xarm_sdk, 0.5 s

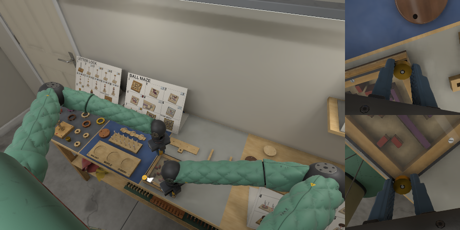R 464 -11 51, 0 0 -100, 87 -49 0, 24. L 631 159 51, 0 0 -100, 85 -53 0, 24. Base. Camera 148 -209 989, 59 34 -73, 47 -88 -4
right.set_servo_cartesian([464.3, -10.5, 51.5, 180.0, -0.1, 60.4])
right.set_gripper_position(188)
left.set_servo_cartesian([630.9, 158.7, 50.9, -180.0, -0.1, 57.9])
left.set_gripper_position(187)
base.move(0.0, 0.0, 0.0)

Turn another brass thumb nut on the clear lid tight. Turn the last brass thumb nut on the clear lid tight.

right.set_servo_cartesian([463.7, -10.5, 50.4, 179.9, 0.0, 20.8])
right.set_gripper_position(3)
left.set_servo_cartesian([630.8, 158.0, 50.4, -180.0, 0.0, 18.3])
left.set_gripper_position(1)
